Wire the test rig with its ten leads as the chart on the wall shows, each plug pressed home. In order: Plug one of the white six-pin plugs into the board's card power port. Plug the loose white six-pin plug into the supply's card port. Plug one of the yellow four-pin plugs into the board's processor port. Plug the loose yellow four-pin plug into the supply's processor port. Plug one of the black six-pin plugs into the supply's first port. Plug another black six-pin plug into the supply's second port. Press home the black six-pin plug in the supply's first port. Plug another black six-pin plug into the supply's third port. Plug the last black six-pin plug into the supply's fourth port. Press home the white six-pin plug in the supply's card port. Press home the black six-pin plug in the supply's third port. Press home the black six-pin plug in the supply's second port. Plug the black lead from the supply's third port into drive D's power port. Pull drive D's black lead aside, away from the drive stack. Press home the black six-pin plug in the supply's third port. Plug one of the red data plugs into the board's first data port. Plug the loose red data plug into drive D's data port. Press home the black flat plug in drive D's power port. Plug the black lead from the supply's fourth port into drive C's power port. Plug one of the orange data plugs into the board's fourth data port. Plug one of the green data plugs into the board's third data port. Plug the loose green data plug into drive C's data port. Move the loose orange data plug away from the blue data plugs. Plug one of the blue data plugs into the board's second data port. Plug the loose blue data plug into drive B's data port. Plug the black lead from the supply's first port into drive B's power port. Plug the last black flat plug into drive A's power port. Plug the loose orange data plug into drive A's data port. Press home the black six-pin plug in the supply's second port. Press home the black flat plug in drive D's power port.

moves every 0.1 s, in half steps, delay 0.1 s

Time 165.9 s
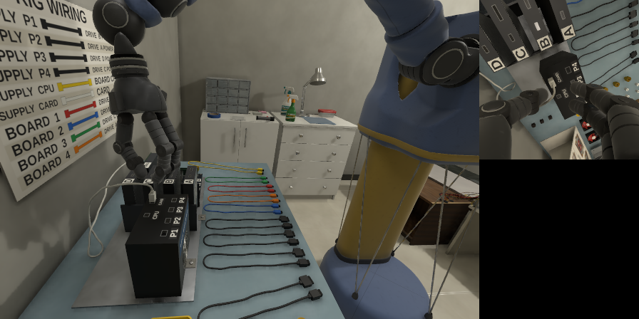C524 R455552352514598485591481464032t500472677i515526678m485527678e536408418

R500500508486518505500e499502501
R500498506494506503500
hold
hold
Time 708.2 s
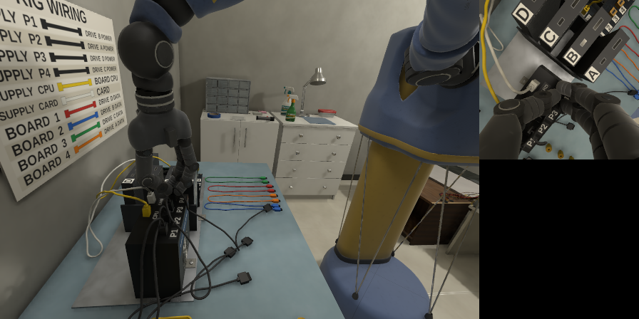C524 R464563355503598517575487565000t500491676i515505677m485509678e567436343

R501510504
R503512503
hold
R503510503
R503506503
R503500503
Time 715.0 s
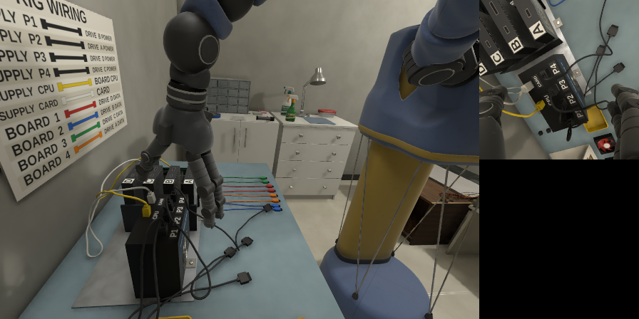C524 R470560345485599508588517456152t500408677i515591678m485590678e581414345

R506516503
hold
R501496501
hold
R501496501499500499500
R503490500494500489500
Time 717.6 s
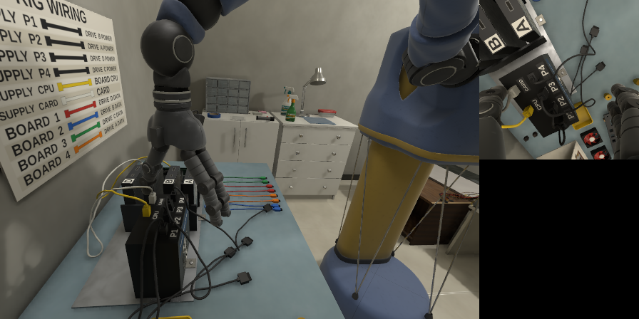C524 R472562344504600498590496456152t500407676i515591678m485590678e566413358

R501476510t500506502
R500452517499498499500
R511440517499488499500t500503501
R524444516500478500500t500497499
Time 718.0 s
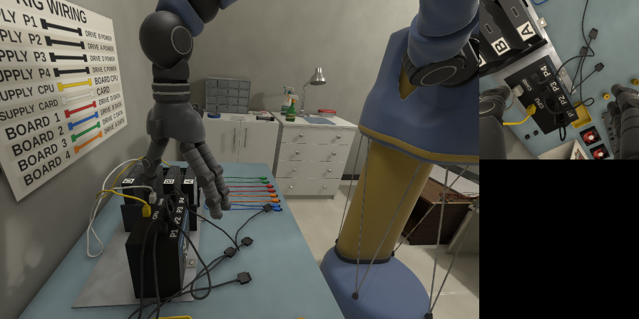C524 R472558345504600498590495457152t500412678i515591678m485590678e567411360

R531462512500470500500t500496498
R530480510501466499500
R527490510501464499500t500498499e507508485
R527494513500464500500e507510485
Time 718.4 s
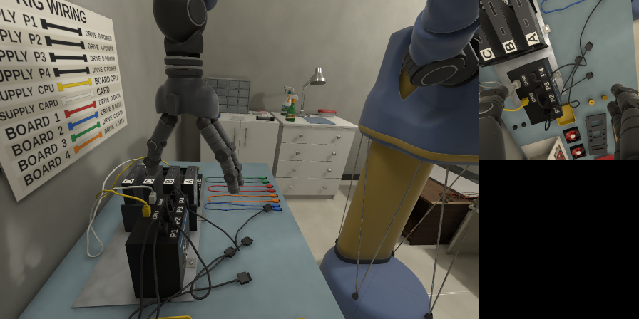C524 R477549348505600499597495476152t500409677i515591678m485590678e573407357

R525496514500464500500
R525500517500466500500
R520508517500466500500
R513516519500468500500
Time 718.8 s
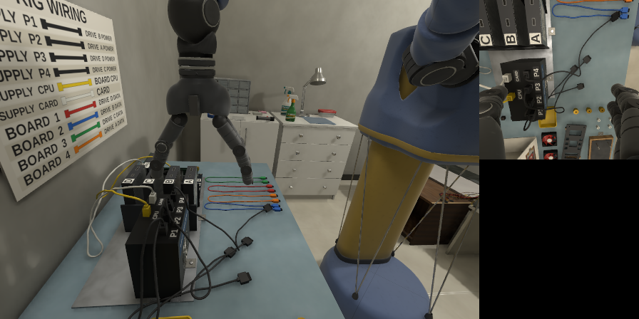C524 R482550351505600500600495503152t500408676i515591678m485590678e578407352

R507512513501480499500
hold
hold
hold
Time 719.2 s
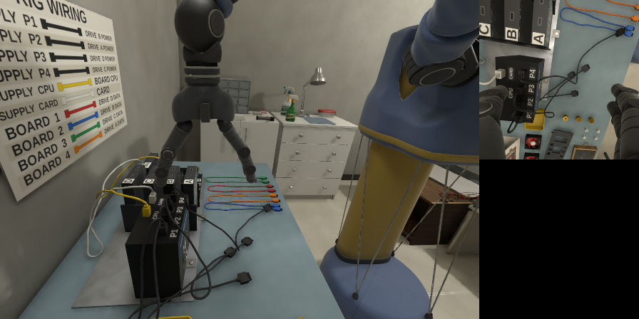C524 R484552353505600501598495519152t500408676i515591678m485590678e579411349

R503496503
hold
R503506503
R503520503
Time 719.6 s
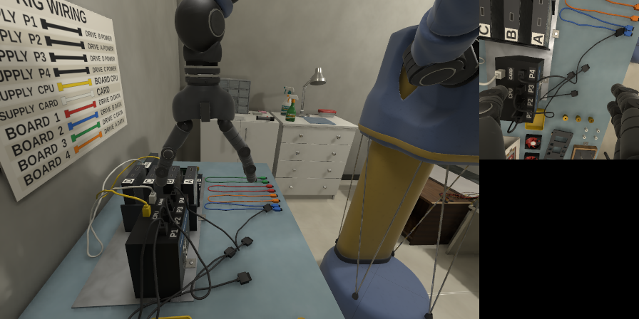C524 R484552353505600501598495518152t500408676i515591678m485590678e579411349

R504528501
R504526501499500501500
R504520501
R506514500
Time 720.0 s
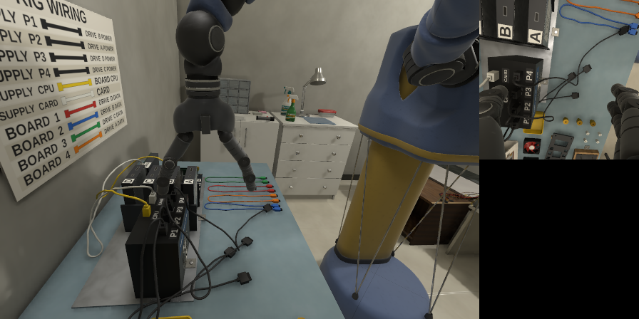C524 R484558353505600501598495518152t500408676i515591678m485590678e578414347

R508510500
R508506500
R507504502
R507502504
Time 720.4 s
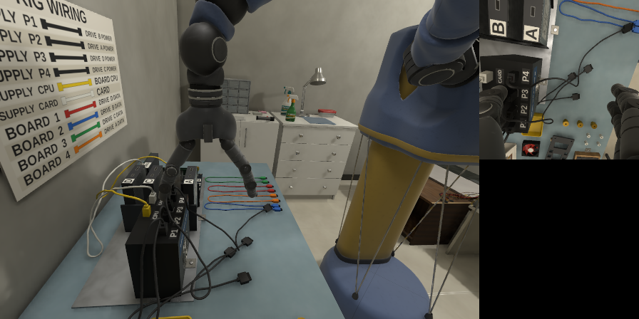C524 R485561352505600501598495518152t500407676i515591678m485590678e578415346

R506502503
Rt500502501
Rt500503502
Rt500504502
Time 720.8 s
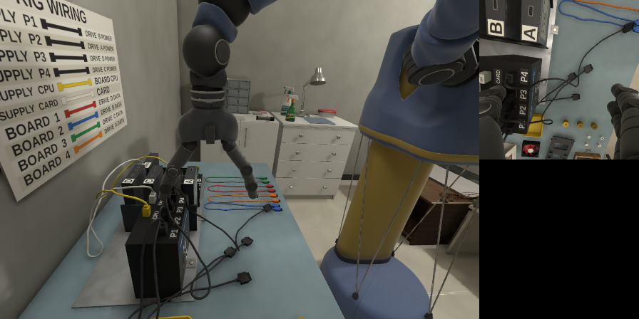C524 R486562352504600501598496518152t500406675i515591678m485590678e579416346

hold
Rt500504502
R506500503t500504502
Rt500505502
R507500502
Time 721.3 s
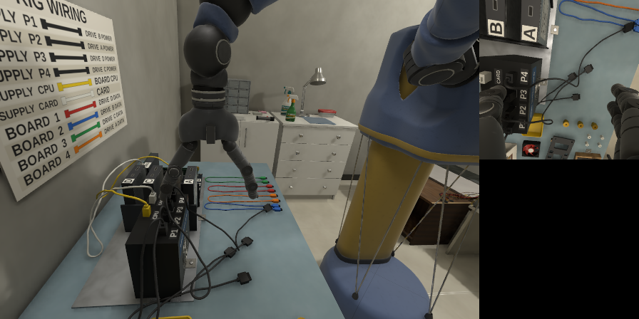C524 R486562353503600500598497518152t500406676i515591678m485590678e579416345

R507500502
Rt500505502
Rt500506502
hold
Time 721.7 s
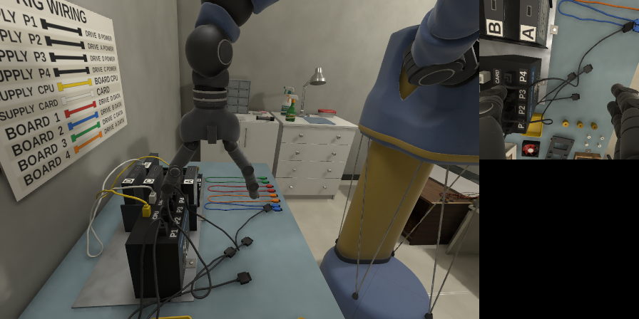C524 R486562353503600501598497518152t500407676i515591678m485590678e580415345

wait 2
R504502501
R503504503t500505503
R503504503
R503504503
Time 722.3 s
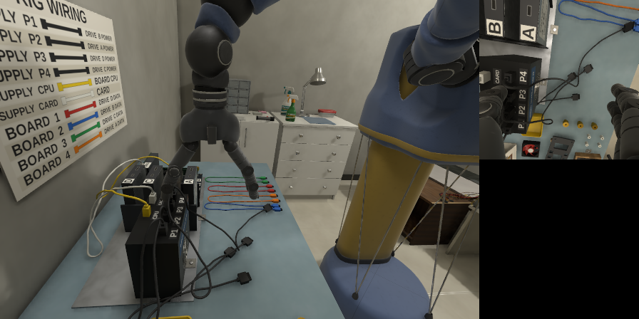C524 R486562353503600500598497518152t500408676i515591678m485590678e579416345

R501500501500498494500
R501496501t500506502
R501494501
R500490500
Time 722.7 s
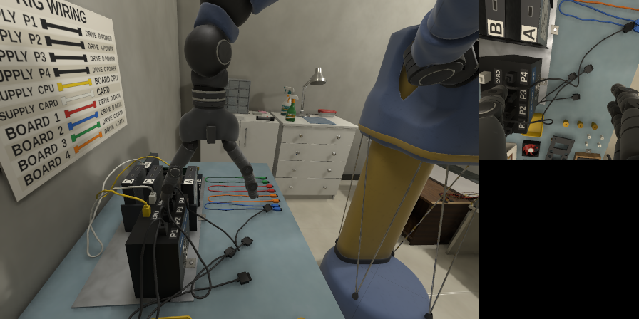C524 R486561353503600500598497518152t500408677i515591678m485590678e579416345

R497484494502504490500
R495478486502508487500t500503501
R493478479503506486500t500501500
R496482476502504484500t500498499
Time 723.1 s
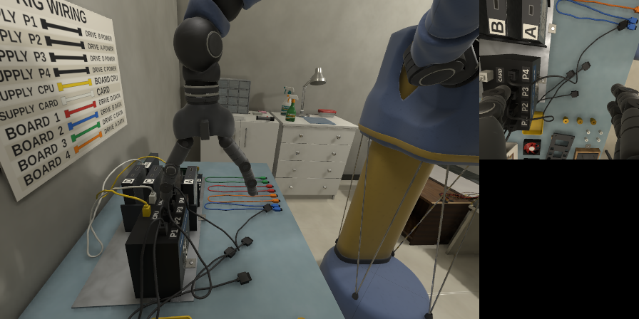C524 R485559351509600501598491515152t500412678i515591678m485590678e575414349

R499486476500502486500t500496498
R500488477500500489500t500496499
R504492482502500493500
R509498486500500494500
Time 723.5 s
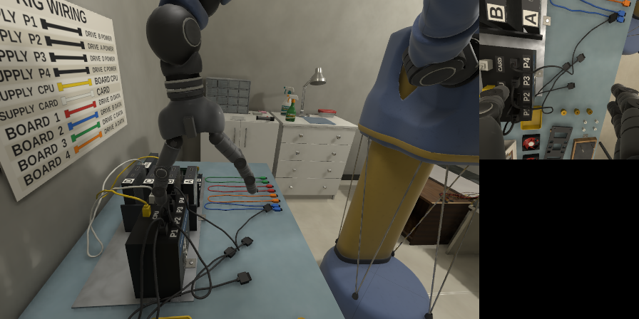C524 R484556345519598502597481513152t500409677i515591678m485590678e568414355

hold
R503498500
hold
hold
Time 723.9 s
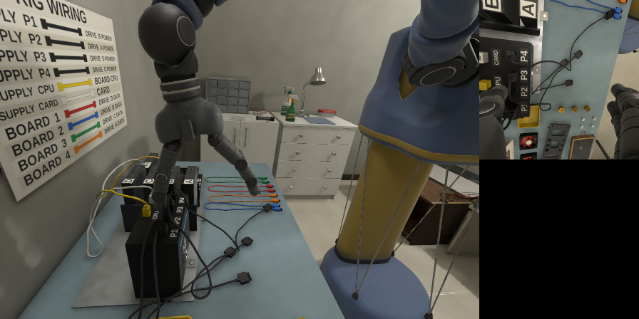C524 R485557343521598502597479513152t500408677i515591678m485590678e567414357

R506500503
R507502502500500503500
R508502500
R508502500
R508504503
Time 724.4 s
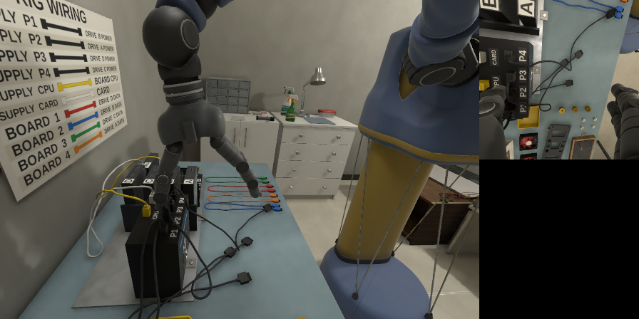C524 R486557343520598502597480513152t500408677i515591678m485590678e568415355

R508504503t500501500
R506504503t500502500
Rt500503501
R503504503t500504502
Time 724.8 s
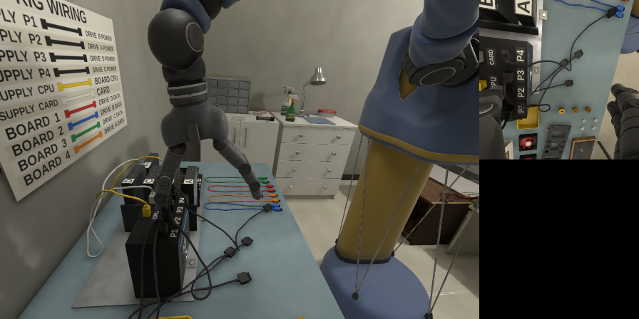C524 R486558343519598502597481513152t500405675i515591678m485590678e569415354

Rt500505502
hold
Rt500506502
R506500503
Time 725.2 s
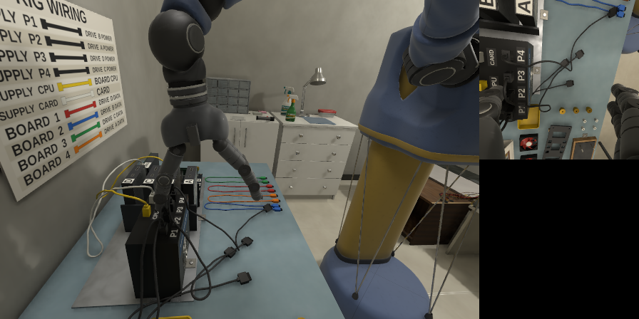C524 R486559343518598502597482513152t500406675i515591678m485590678e569415354

Rt500505503
Rt500505503
hold
hold
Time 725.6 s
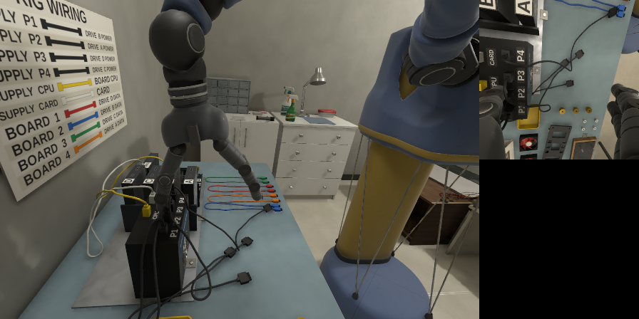C524 R486558343518598502597482513152t500407676i515591678m485590678e570415354

R506502503
Rt500506502
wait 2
R503498503
R500492503
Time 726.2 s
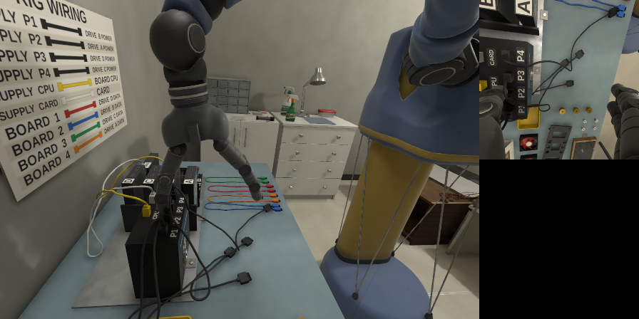C524 R486558343518598502597482513152t500407676i515591678m485590678e570415353

R496480504
R494464508499498499500
R498444516498494507500t500500501
R508426523498490513500t500497499
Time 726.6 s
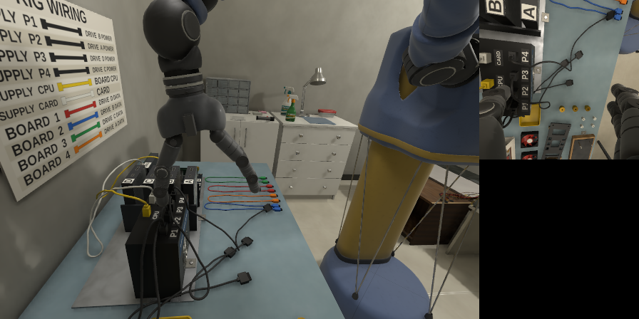C524 R485554344518598502597482514152t500413678i515591678m485590678e569413356

R526422539497482517500t500496498
R538430556497478517500
R528458540498486510500
R510486516
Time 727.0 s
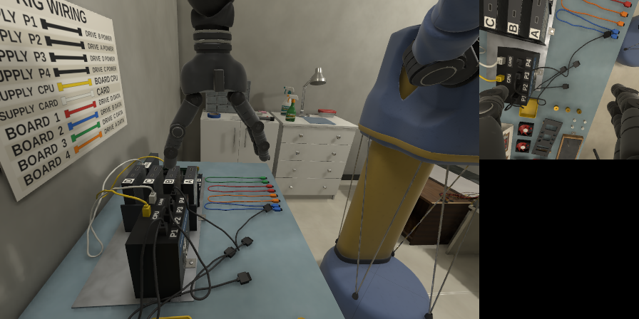C524 R490538352506600501596494527152t500409677i515591678m485590678e586404350

hold
hold
hold
hold
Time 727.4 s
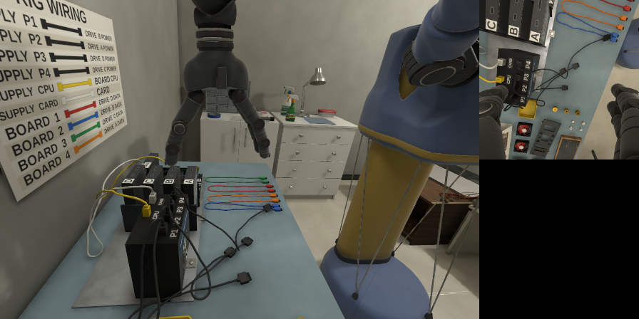C524 R489539353507600501596493527152t500408676i515591678m485590678e587403349

R506492503
R506492503
hold
hold
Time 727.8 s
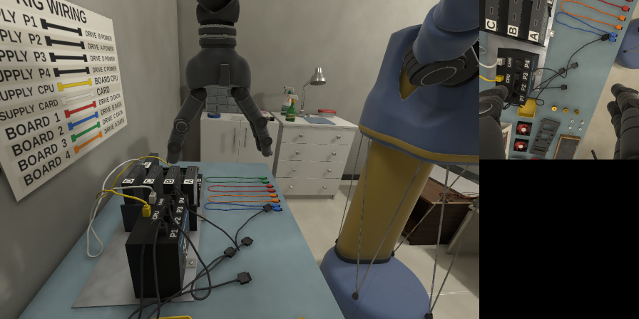C524 R491538353506600501596493527152t500408676i515591678m485590678e588403349

hold
hold
hold
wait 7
R520524517501486499500t500509500i500491500m500491500e489522489
